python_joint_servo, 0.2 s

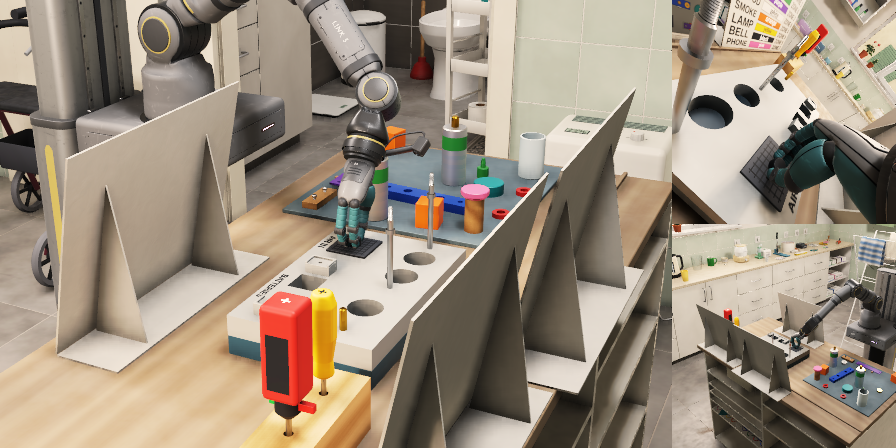R joints 3 50 -16 84 -36 44 101, 527 -222 76, -1 0 -100, 2 -100 0, 12, tips 13 26 104, 17 51 105, 3 51 105. Torso joints 582. Base. Camera 1144 -1468 689, -43 82 -39, 89 46 -1
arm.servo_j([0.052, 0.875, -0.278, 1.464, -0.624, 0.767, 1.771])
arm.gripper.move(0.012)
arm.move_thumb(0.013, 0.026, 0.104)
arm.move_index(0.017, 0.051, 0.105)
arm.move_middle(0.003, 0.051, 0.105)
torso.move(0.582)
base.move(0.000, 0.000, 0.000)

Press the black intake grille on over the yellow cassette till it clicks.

arm.servo_j([0.049, 0.865, -0.280, 1.469, -0.623, 0.776, 1.766])
arm.gripper.move(0.000)
arm.move_thumb(0.014, 0.043, 0.098)
arm.move_index(0.017, 0.041, 0.101)
arm.move_middle(0.004, 0.044, 0.103)
